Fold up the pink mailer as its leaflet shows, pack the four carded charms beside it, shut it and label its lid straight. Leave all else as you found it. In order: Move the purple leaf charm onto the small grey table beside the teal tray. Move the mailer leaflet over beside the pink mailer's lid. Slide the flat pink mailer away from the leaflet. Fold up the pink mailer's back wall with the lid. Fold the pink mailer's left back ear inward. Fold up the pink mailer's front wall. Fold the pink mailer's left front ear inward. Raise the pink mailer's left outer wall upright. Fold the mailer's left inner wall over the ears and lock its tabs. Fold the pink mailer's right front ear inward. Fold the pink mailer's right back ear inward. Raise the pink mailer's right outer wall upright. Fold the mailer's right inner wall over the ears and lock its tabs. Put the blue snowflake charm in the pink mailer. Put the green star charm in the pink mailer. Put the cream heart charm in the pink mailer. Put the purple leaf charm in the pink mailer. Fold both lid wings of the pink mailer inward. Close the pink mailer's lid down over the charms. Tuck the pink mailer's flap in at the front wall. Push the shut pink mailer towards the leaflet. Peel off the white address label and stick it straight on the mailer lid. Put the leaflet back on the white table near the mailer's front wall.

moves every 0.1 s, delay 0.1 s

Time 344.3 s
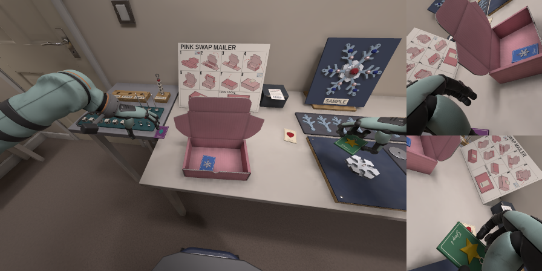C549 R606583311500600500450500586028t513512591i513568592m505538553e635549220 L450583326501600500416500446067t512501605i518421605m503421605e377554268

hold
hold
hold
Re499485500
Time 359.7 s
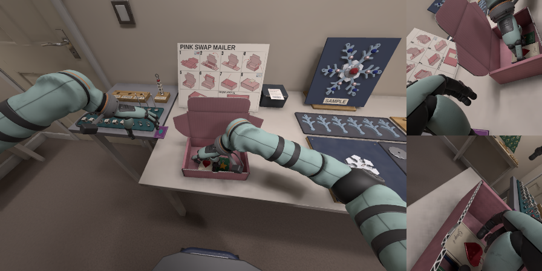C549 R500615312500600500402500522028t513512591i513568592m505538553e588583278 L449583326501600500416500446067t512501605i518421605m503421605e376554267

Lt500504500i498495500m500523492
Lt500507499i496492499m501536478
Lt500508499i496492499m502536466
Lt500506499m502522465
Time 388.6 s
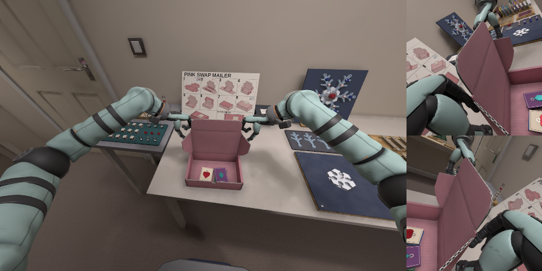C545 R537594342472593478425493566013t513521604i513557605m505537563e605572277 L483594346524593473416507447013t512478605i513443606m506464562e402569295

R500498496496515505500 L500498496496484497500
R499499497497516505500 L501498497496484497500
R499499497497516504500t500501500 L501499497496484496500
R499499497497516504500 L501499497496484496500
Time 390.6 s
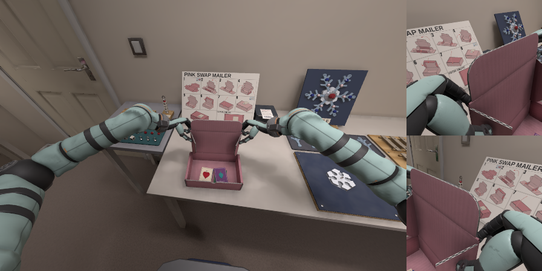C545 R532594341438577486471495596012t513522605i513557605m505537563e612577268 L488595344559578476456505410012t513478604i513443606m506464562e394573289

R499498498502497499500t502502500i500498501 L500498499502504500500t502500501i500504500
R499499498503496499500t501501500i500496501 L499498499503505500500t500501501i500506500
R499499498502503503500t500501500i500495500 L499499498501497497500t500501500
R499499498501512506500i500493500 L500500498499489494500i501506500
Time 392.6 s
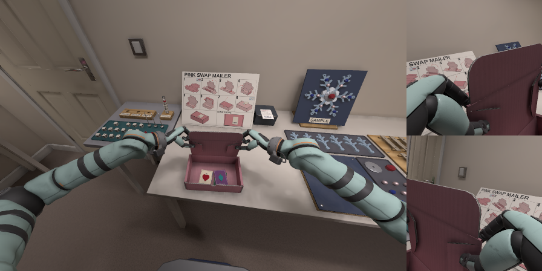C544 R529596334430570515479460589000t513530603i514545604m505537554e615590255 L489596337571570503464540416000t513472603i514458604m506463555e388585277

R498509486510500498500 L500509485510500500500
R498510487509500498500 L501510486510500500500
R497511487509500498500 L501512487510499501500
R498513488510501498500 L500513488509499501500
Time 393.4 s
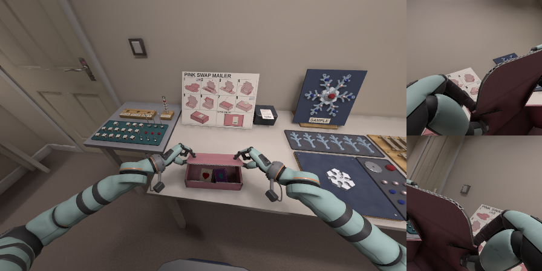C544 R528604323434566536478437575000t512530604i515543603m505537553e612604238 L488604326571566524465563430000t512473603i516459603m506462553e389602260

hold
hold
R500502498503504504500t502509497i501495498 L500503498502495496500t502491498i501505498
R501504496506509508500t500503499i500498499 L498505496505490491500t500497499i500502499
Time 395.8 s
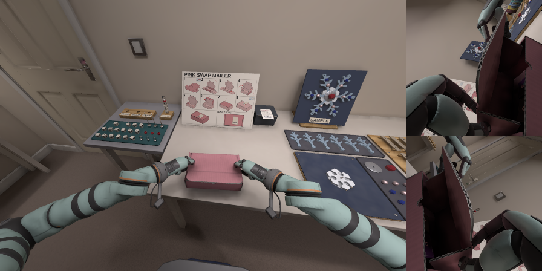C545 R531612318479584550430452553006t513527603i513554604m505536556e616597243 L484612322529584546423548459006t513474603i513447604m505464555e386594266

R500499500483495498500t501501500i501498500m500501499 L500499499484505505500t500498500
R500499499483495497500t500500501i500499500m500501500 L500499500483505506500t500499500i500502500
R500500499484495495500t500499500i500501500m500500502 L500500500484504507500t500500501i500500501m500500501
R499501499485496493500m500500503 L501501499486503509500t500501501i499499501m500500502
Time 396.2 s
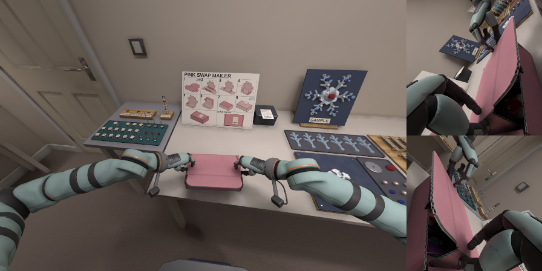C545 R531612317480595525425469558005t513527604i513553604m506537554e619584254 L484612321524595521416531456005t513473603i514449604m505463553e385580277

R498503498486498490500t500497500i500502500m500500503 L501503497489502512500t500503501i499497501m500500504
R498505498488500487500t500495501i500504501m500501504 L502505497491501515500t500505501i499495501m500501508
R498506498489500486500 L502506497491500516500i500494500
R497506498490500487500m500501503 L503506498492500515500i500495500
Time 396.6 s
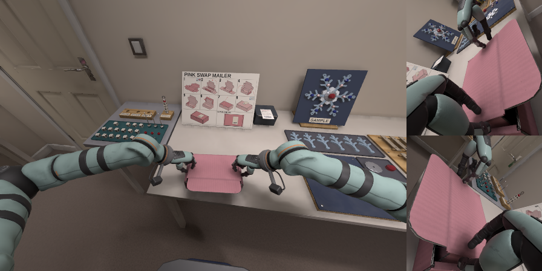C545 R532614316494600504420493560008t513525604i513555605m506537558e616576264 L484614320507600503411507454008t513475604i513446605m506463557e390572286

R498503499494500491500 L502503498496500509500
Rm500500502 L500500499499500503500
R500498498 Li500500501
L500498498
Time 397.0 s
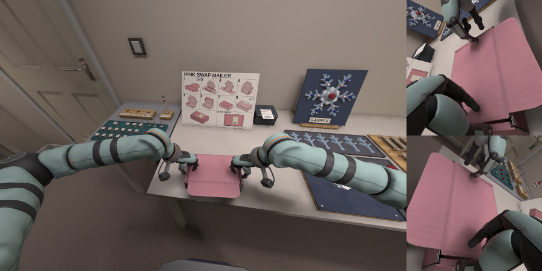C545 R531616316507600494420509560013t513522605i513557605m506538561e612573270 L484616319492600496411491454012t513478605i513442605m505464562e396569291

Rm500499501 L501497498t500503500i500498500
Ri500499500 L503492498500501501500t500509500i500492500
L506486499501502502500t500514500i500486500
L517489513502506504500t500515500i500485500
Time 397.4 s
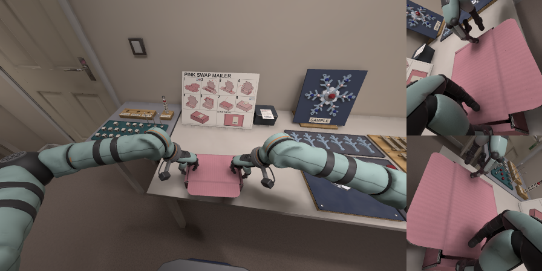C545 R531616316507600495420509560012t513522605i513557605m506537562e612573271 L484615319492600496411491455016t513480605i513440606m505464562e396569292

Ri499500500 L527496528503511507500i500490500
L532499535503514509500
R499499498 L533499536503515508500
R490497493500502500500 L532499535504515508500
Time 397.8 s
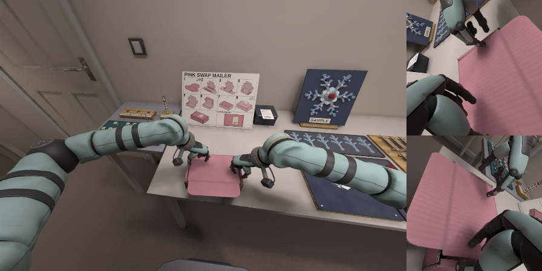C545 R531616316507600495420509560012t513522605i513557605m506537562e612573271 L494613330482598501407483468037t513494605i513426606m505464562e410567301

R479496488501503501500 L529501532504513507500
R471496488501505501500 L519508519503508504500
R467497490501507501500 L507515506502504502500
R465497491501508501500 L500514498
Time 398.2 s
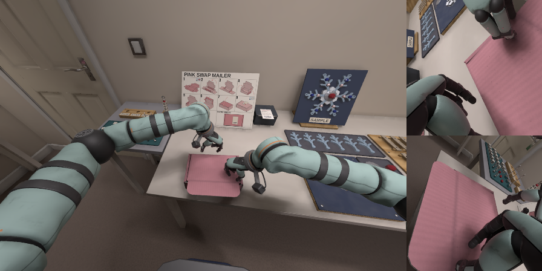C545 R523615312506600495423508564012t513522605i512556605m506537562e607574274 L506615343473596509405474484038t513495605i513425606m505464562e428566307

R465497492501508501500 L499509494
R465497492501508501500 L499507495
R468498492501507501500 L499507497
R481498495500504501500
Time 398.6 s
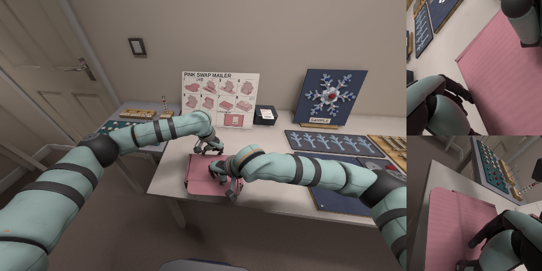C545 R508615309504600496431506573012t513522605i512557605m506537562e596576282 L506620342472596510405474485038t513495605i513425606m505464562e430569306

R494498498500502500500t499500500 Lt501494500i500504500
Lt502485500i501513500m500500498
R500499499 Lt502476498i502522498m500500497
Lt502477498i502518498
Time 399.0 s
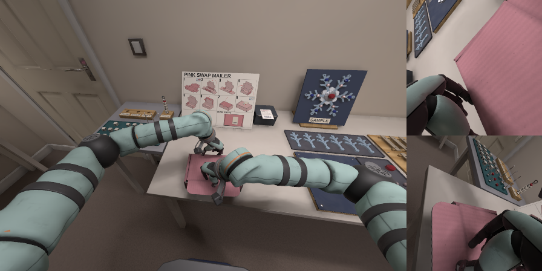C545 R503614308504600496435505575012t513522605i512557605m506537562e591577285 L506620342472595510405474485037t511496604i512428606m505464562e430569306

Rt500496501i500505501m499500503 Li502513498m500500497
Rt500487502i500512502m499504519 Lm500500497
Rt500478501i502523501m497524537
Rt500475499i503523499m497544538 Lm500500497
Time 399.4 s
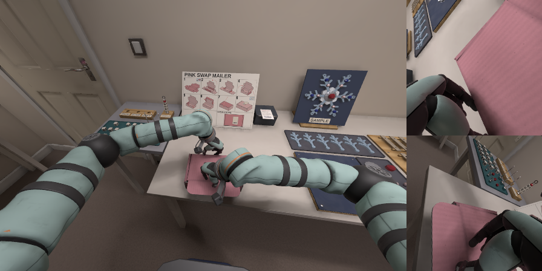C544 R503615308504600496435505575018t512518605i512561606m505536567e591577285 L506620342471595510405473485024t511489604i513441605m506464558e430569307

Rt501480498i504518498m498545525
Rt501486497i504512497 Lm500500497
Rm501515500
Rm501509500 Lm500499498
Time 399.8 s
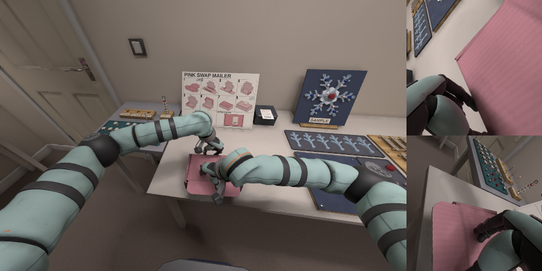C544 R503615308504600496435505575079t513492604i517587605m503582605e591577285 L506620342471595510405473485021t510487604i513442605m506464555e430569307

hold
Lt503493500i501500500
Lt503497500i501496500m500499499
Lt502501501i500492501
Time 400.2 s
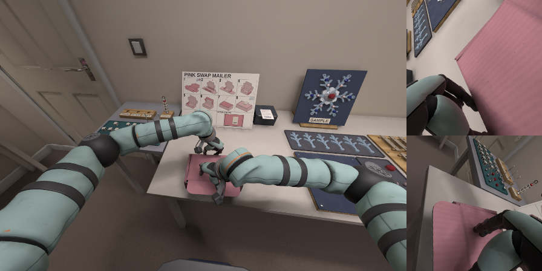C544 R503615308504600496435505575080t513490603i517586605m503589605e591577285 L506620342471595510405473485022t510487604i513441605m506463553e430569307

R499502498502500501500 Lt503503501i500491501m500500501
R499505497504500503500 Lt503504501i500491501m500501502
R500506497507500507500 Lt503504500i500493500m500501504
R501506497510500509500 Lt503504500m500501504
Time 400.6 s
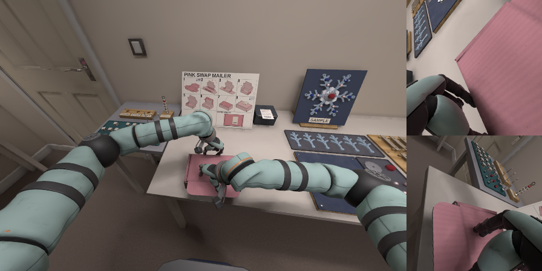C545 R503616307500600500434500576080t513490603i517586605m503589605e591579284 L506620342471595510405473485029t510489605i513432606m506463554e430569307

R502506498512500510500 Lt503504500i500496500m500500504
R501507498512501511500 Lt503504500m500500503
R502508499512500510500
R502508499512500510500 Lm500500502
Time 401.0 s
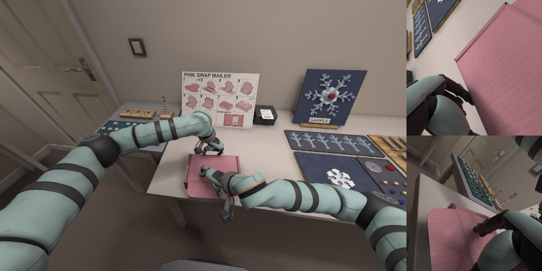C544 R503619307485597517437477574080t512489603i517586605m503590605e597589275 L506620342472595510405473485035t511493604i512428606m505463558e430569307

R502508498511500510500
R503508496511500509500 Lm500500502
R502507495511500509500
R501506495510500509500 Li501499500
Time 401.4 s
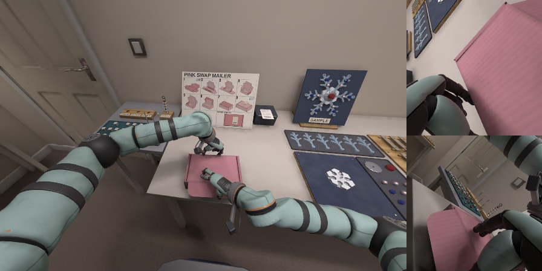C544 R504621306471589534442455568080t513489603i517586605m503590605e603600260 L506620342472595510405473485036t511494604i512428606m505463561e430570307

hold
R500500501503500502500t498503501 Li500499500
R500495503503500502500
R501492504504500502500t497504501 L498501499
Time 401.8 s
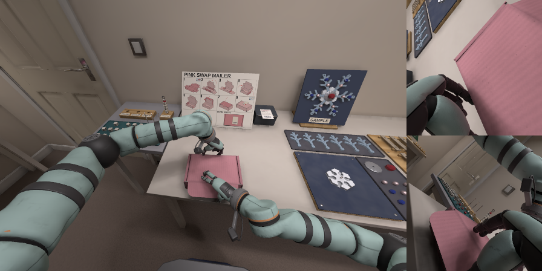C544 R505622306466586539444449565080t516487602i517586605m503590605e604602256 L506620342472595510405473485036t511494604i512427606m505463561e430570307

R501490506503500502500t496506502
R500488508t495507502 L499500498
R500487510t493509503
R500487511499500499500t492511503 L500499497
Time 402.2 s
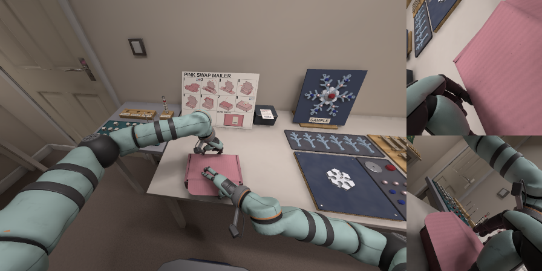C545 R505618308464584541446446564080t517483601i517586605m503590605e605602255 L506620342472595510405473485037t510495604i511427606m505463561e430569307

R499487513497500497500t491513504 L500499497i502500500
R498486514496499496500t491513504 L499498497
R498488514496499495500t493513503 Lt503498501i502501500
R499491513496500495500 Lm500500499
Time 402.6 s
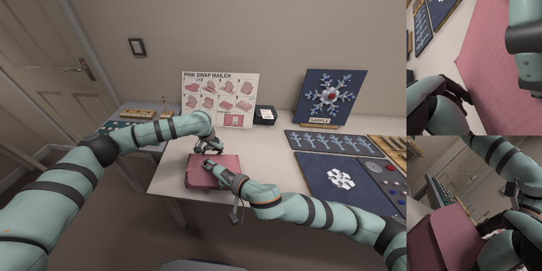C545 R505613313468587537443451566080t512489603i517587605m503590605e604596263 L506620342472595510405473485037t509495604i511426605m505463561e429569306

R499495508497500497500i501503499
L499500498t504499500
R499499501t496507502
Lt504497500i501502500
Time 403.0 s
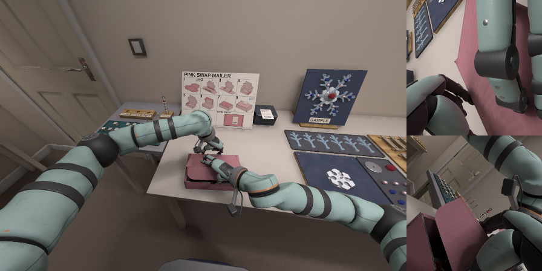C545 R505611315470589534442455568080t510493604i518590604m503590605e603592268 L506619342472595510405473485037t508495604i512427605m505463560e429569306

Rt496504501 Lt504498500
Rt499503501 Li501501500
R499500501t500502501 Lt504499501i501500500
R498502506498499498500
R497503510496498496500t500502500 Li501500500
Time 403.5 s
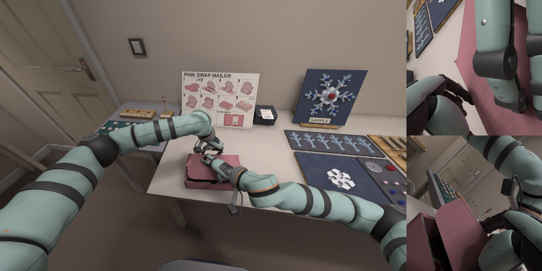C545 R505611315471589534442455568080t510493604i518590604m503590605e603591268 L506619342472595510405474485037t509495604i512427605m505463560e429569306

R497504509494499494500t500503501 L499500498m500500501
R497504505493500493500t499503501i500499500
R497504502492500493500 Li501499500
R497504500491499492500 Lt504500500
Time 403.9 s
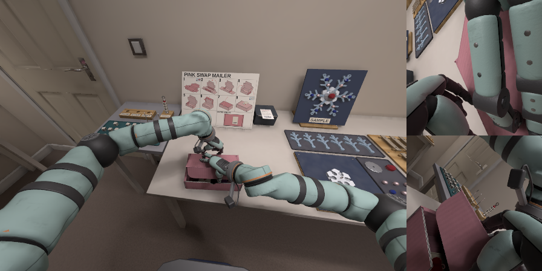C545 R504613318477594527438465570080t513489603i518591603m503590605e601587273 L506619342472595510405474485037t509495604i512427605m505463561e429569306

R497504498491499491500i501498501
R497504496491500492500
R498504496490500491500
R498505496489500490500
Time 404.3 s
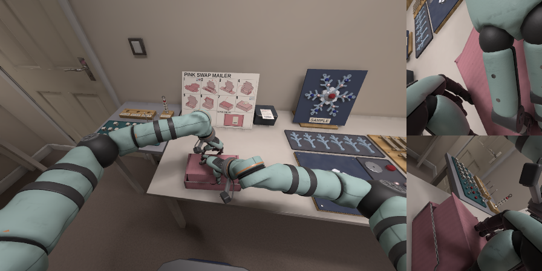C545 R504615317487598515435480574080t513491604i517590604m503590605e598582279 L506620342472596510405474485038t510495604i512427605m505463561e429569306

R497504497489500490500t498501500e485481517
R497504498489499491500 Li501499500m500500502
R498503499492499493500t499499499
R499501500496500496500t501497499i499500500 Lm500500501
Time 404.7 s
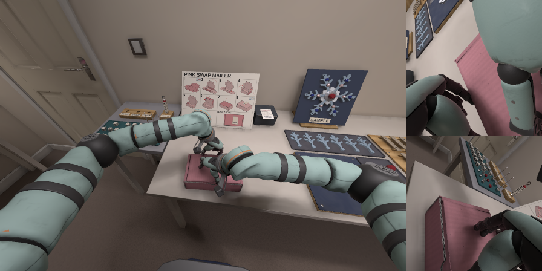C545 R504618316500600499434501575080t511493604i518589604m503591605e592575285 L506620342473596510405474485038t512495604i512426605m505463561e429569306

R500500499498500498500m501498501
Rt502497500
hold
Rm502498501 Li501499500
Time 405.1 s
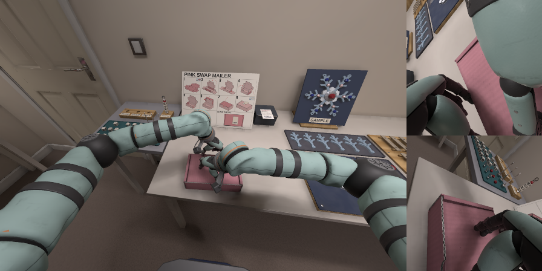C545 R503618316504600496434505575080t512490603i518589604m503591605e591573287 L506620342473596510405474485038t513495604i512426605m505463562e429569306

R500500498 L500498499
R500494495m502497501 L500492502
R499488492500498499500 L498485506
R500489487504492499500m500499500 L489475507
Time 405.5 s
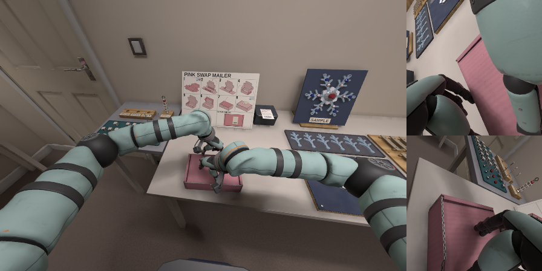C545 R504617315504600496434506575080t513489603i518589604m504589606e591572286 L506619342473596510404474485038t513495604i513425605m505463562e429568306

R502496482507487500500m499501500 L478467505500500499500i499500500
R502500480509484500500m499502499 L466470499499499496500
R502500480509484499500 L458478493498498493500
R502501481509484499500 L454484490497498492500
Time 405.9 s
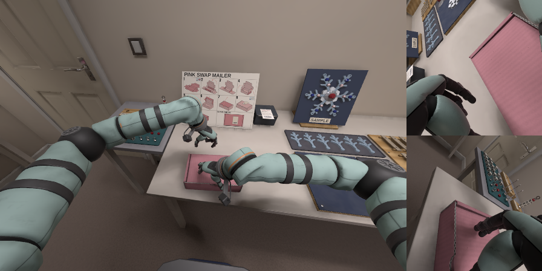C545 R504615309504600506422500563080t513490603i518589604m504589606e594573284 L497607344475596509404477485038t513495604i513425605m505463562e420562305

R502502482509484499500 L453488489496498491500
R502503484508483499500 L453489489496498491500
R502505487506483498500 L453490488496498491500
R502510494503483497500 L453490488496498491500
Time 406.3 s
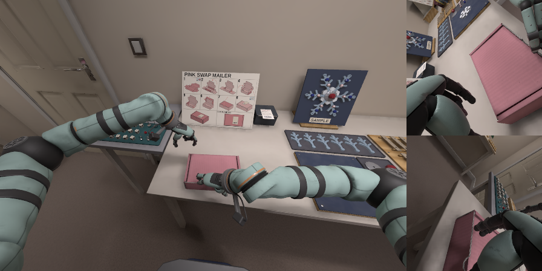C545 R505616302502598521409494541080t513489603i518589604m504590605e599575281 L477601340488599505402489483038t513495604i512425605m505463562e399562296

R502514500501482496500 L456490489497498491500
R502515504500482496500 L473493493
R502515505500482496500
R502513508500485497500 L500499499499500500500
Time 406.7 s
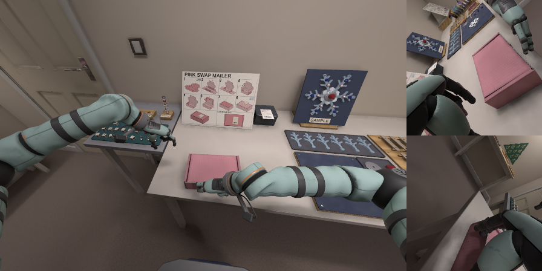C545 R506622302502597524401498515080t513489603i517589604m504590605e601573281 L461598336500600501402500480038t513495604i512425605m505463562e385560284

R502511510500490498500
R502505509500495498500 L501499499
R501500507
R501499508
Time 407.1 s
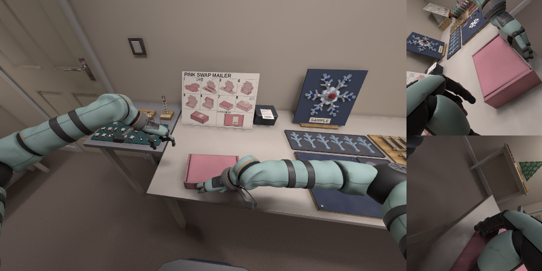C545 R506627306501597524400502498080t513489603i517589604m504590605e599571282 L460598336500600500402500480038t513495604i512425605m505463562e385560283

R502499510
R502499514500501500500
R503499518
R503499523500501500500m499499501
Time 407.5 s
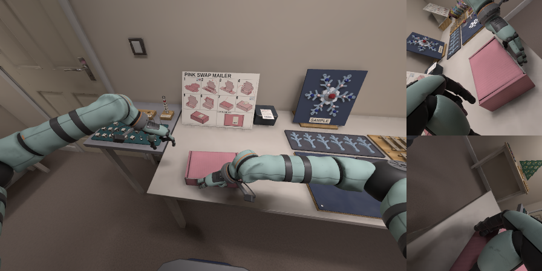C545 R507627311502597524400502499080t513489603i517589604m504590605e598570283 L461598336500600500402500480038t513495604i512425605m505463562e385560284

R503499527
R504498529501502500500
R504498531501502500500
R504499532
